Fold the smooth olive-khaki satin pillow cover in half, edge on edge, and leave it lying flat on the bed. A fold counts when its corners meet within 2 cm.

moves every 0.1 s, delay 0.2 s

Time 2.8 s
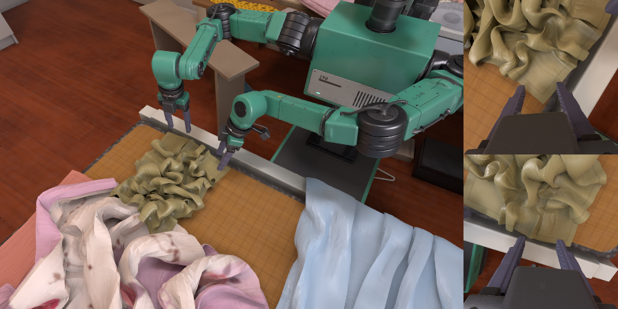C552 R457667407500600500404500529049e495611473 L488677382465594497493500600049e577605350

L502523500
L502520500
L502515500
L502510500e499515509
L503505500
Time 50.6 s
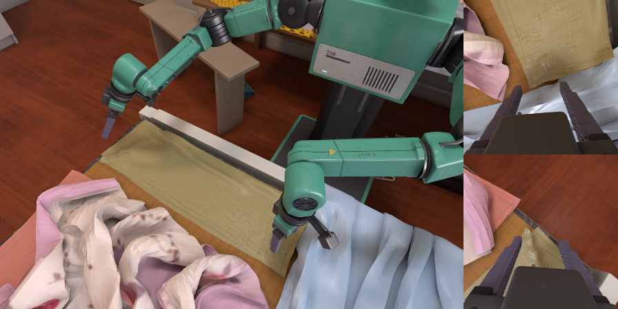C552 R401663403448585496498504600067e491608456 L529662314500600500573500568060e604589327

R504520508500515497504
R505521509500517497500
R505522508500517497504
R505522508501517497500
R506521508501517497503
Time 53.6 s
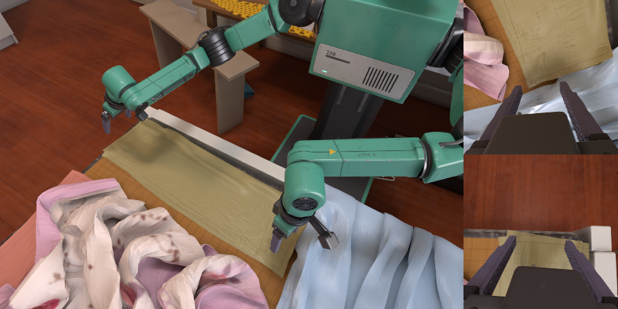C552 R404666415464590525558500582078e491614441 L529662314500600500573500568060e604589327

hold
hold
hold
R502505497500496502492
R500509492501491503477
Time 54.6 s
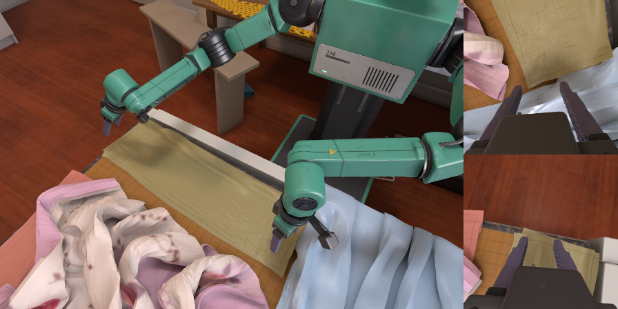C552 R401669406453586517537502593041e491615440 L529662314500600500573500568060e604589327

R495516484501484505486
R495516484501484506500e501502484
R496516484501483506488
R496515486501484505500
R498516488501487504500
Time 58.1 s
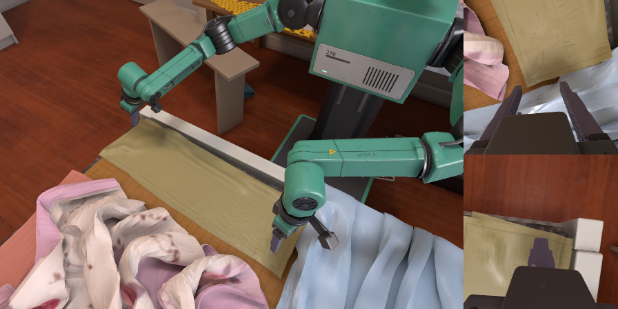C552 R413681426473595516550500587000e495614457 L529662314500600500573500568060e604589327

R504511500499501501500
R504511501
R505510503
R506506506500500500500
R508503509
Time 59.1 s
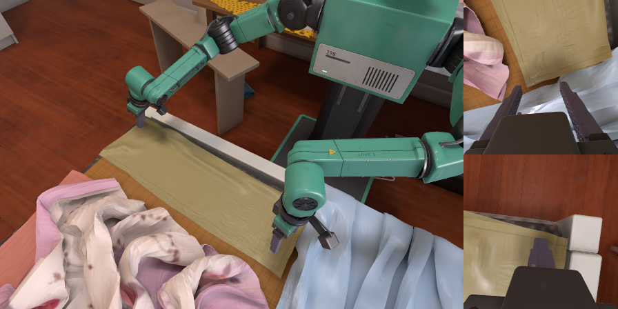C552 R417687431473595515550500587000e497615462 L529662314500600500573500568060e604589327

R510498511
R508498509
R506498506
R505494503
R504487500500500500510
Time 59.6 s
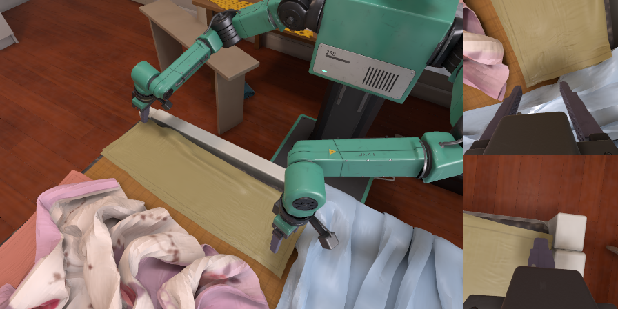C552 R419686435473595515550500586000e499614467 L529662314500600500573500568060e604589327

R501477496
R497469490500500500535
R493465483
R490466476500500500525
R488471473
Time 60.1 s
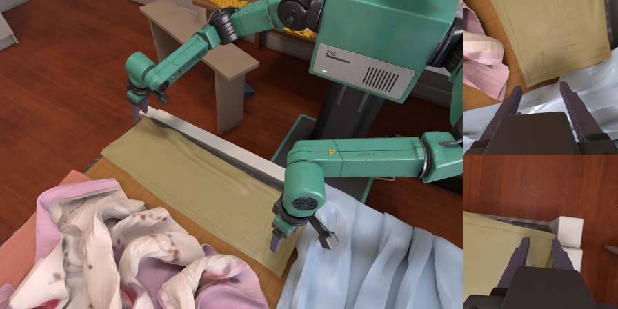C552 R416672429473595515550500587050e496610465 L529662314500600500573500568060e604589327

R488477473500500500510
R491485477
R495492482
R499497491
hold
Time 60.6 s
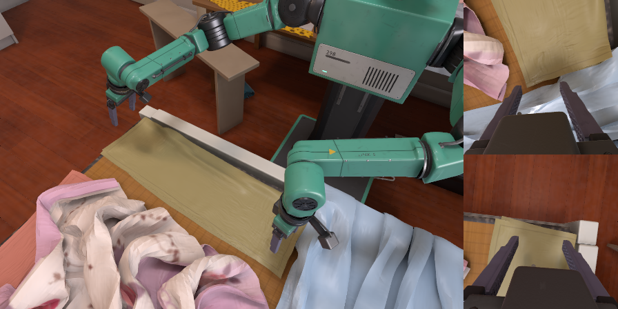C552 R409664417473595516550500586070e490608450 L529662314500600500573500568060e604589327

hold
hold
R509494502 L510494503500500500503
R514487503499500500504 L519487506500500500508
R520480505 L528479509
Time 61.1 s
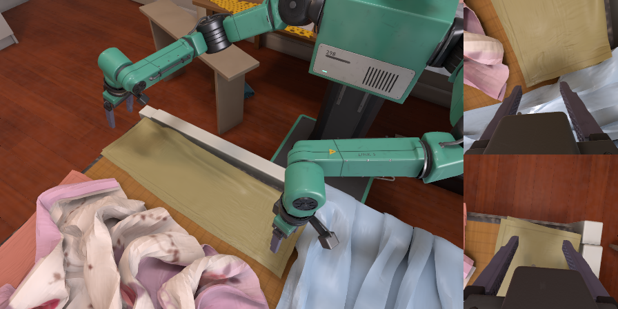C552 R410663416473595516550500587070e489608450 L530661314500600500573500568060e606588326

R523477504500500500505 L533476511500500500507
R524476504 L535475511
R524476504 L536475511501500500505
R524476504 L535474511
R523477504500501499503 L534475511e520486500
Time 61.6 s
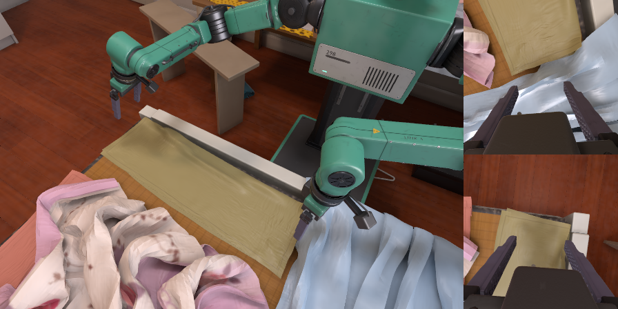C552 R419650416472595515549500587077e491605459 L546649319499600499573501568078e624583322

R520482503e500498501 L529480509500500499500e513489501
R515487502e500496500 L521486507
R510493502e499496498 L512493504
Re498498497
hold
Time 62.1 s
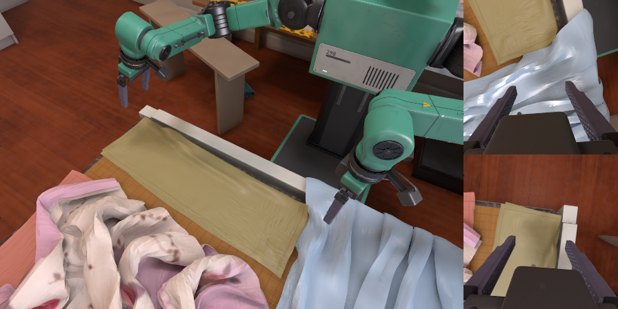C552 R426641417473595516550500586080e492605462 L558639323499600499573501568078e636578322

hold
L502500501
hold
hold
hold
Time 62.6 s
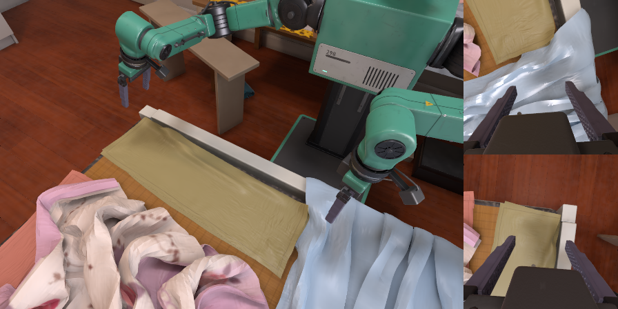C552 R426641417473595516550500586080e492605462 L558639323500600500573500568078e636578322

hold
hold
hold
hold
hold
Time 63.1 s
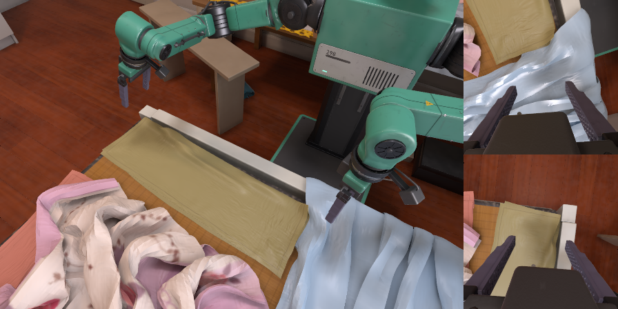C552 R426641417473595516550500586080e492605462 L558639323500600500573500568078e636578322

done
